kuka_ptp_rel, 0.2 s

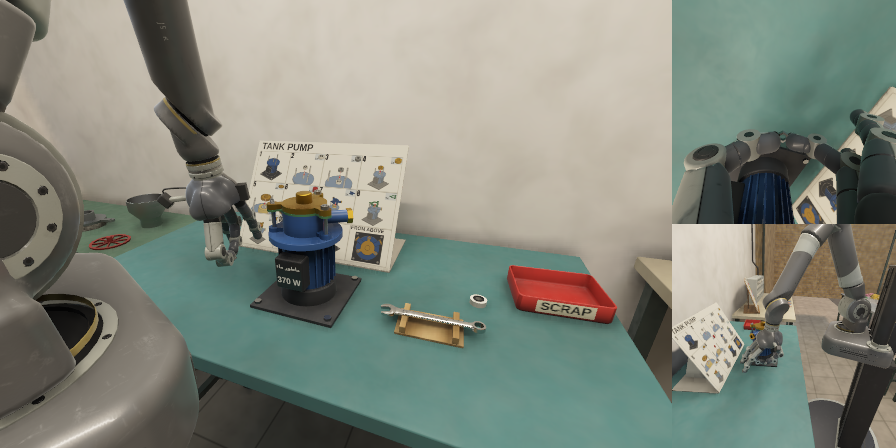R joints -29 21 19 130 -36 31 19, 380 292 74, 15 1 -99, 71 69 11, 5, tips 0 -16 158, 30 95 176, 0 12 160, -30 95 176. Torso joints 732. Camera 104 -285 371, 66 66 -36, 70 -71 -2

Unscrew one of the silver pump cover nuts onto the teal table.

PTP_REL {A1 -5.10, A2 3.78, A3 -6.03, A4 0.56, A5 1.69, A6 -6.81, A7 17.92}
GRIP(0.0)
